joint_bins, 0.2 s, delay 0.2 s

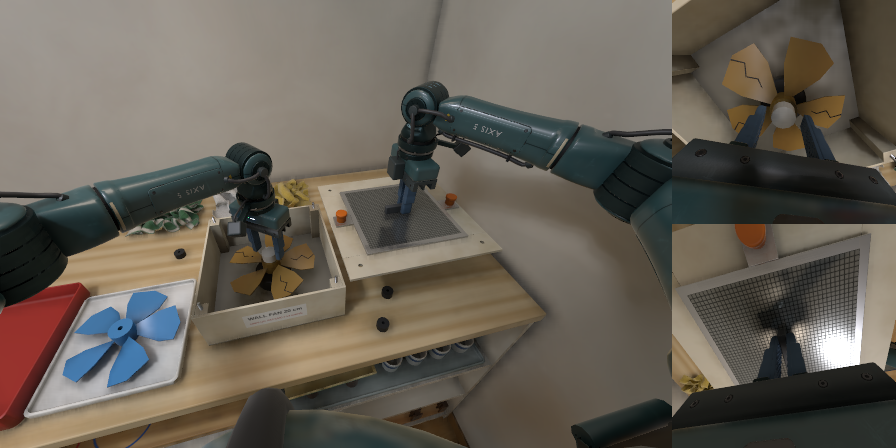R joints 90 45 -84 82 -91 95 -53, 534 -266 188, 0 0 -100, -100 -1 0, 9. L joints 85 10 -93 64 -94 85 -162, 550 36 105, 1 1 -100, 59 80 1, 50. Torso joints 415. Base. Camera 112 -19 532, 74 -17 -65, -22 -98 0

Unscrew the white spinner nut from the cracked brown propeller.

128 128 128 128 128 128 128 0 128 128 128 127 128 128 127 8 128 128 128 128
